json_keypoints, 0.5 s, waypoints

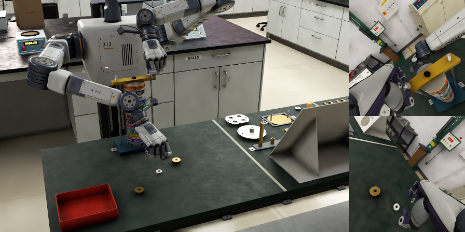R 628 21 61, 3 2 -100, 87 50 4, 19, tips 17 24 106, 17 71 108, 6 44 75, -10 40 66, -21 39 59. L 411 68 285, 4 0 -100, -100 -2 -4, 8, tips 18 -29 106, 18 -61 108, 6 -44 68, -10 -42 60, -21 -40 55. Base. Camera 1772 -300 800, -85 29 -43, 32 95 -1
{"right": {"points": [624.4, 18.2, 180.4, 611.7, 11.0, 59.8, 645.1, 30.3, 61.3], "thumb": [16.8, 23.7, 106.1], "index": [16.9, 71.0, 107.5], "middle": [6.1, 43.7, 74.7], "ring": [-9.8, 40.1, 66.4], "little": [-21.3, 38.6, 59.4]}, "left": {"points": [406.8, 67.3, 404.9, 397.1, 67.5, 284.5, 425.3, 68.0, 285.5], "thumb": [18.0, -29.5, 106.2], "index": [18.5, -61.2, 108.0], "middle": [6.4, -44.4, 67.8], "ring": [-9.8, -41.6, 60.3], "little": [-21.1, -39.9, 54.7]}, "base": [0.0, 0.0, 0.000]}

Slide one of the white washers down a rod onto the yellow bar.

{"right": {"points": [623.5, 17.9, 157.5, 610.6, 10.6, 36.8, 644.6, 30.2, 38.3], "thumb": [16.8, 23.1, 106.1], "index": [16.8, 70.9, 108.2], "middle": [6.1, 43.8, 74.1], "ring": [-9.8, 40.4, 65.9], "little": [-21.0, 38.6, 59.3]}, "left": {"points": [406.8, 67.1, 404.0, 397.5, 67.4, 283.5, 424.8, 67.9, 284.5], "thumb": [17.9, -29.6, 106.1], "middle": [6.5, -44.4, 67.0], "ring": [-10.0, -41.7, 59.4], "little": [-21.1, -40.3, 54.3]}, "base": [0.0, 0.1, 0.000]}
